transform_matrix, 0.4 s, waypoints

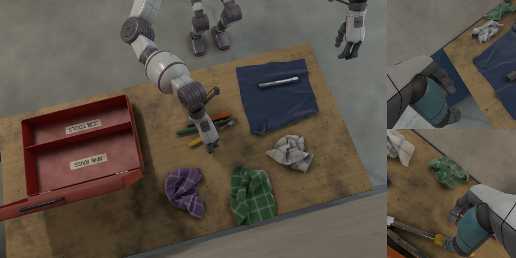R 979 -335 841, -1 -1 -100, 100 7 -1, 35, tips 21 31 153, 30 86 155, 6 87 154. L 804 309 934, 8 -1 -100, -99 14 -8, 36, tips 21 -30 153, 30 -86 155, 6 -86 154. Base. Camera 1279 -449 2020, -29 5 -96, 30 95 -4
right matrix: -0.067 0.998 -0.007 0.979 0.998 0.067 -0.011 -0.335 -0.010 -0.007 -1.000 0.841; gripper: 0.035; thumb: 0.021 0.031 0.153; index: 0.030 0.086 0.155; middle: 0.006 0.087 0.154
left matrix: -0.138 -0.987 0.079 0.804 -0.990 0.137 -0.011 0.309 0.000 -0.080 -0.997 0.934; gripper: 0.036; thumb: 0.021 -0.030 0.153; index: 0.030 -0.086 0.155; middle: 0.006 -0.086 0.154
base: 0.000 0.000 0.000

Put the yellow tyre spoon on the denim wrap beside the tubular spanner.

right matrix: -0.174 0.985 -0.004 0.960 0.985 0.174 -0.014 -0.338 -0.013 -0.006 -1.000 0.838; gripper: 0.036; thumb: 0.021 0.030 0.153
left matrix: -0.138 -0.987 0.080 0.804 -0.990 0.137 -0.011 0.309 0.000 -0.080 -0.997 0.934; thumb: 0.021 -0.029 0.153; index: 0.030 -0.087 0.154; middle: 0.006 -0.087 0.154
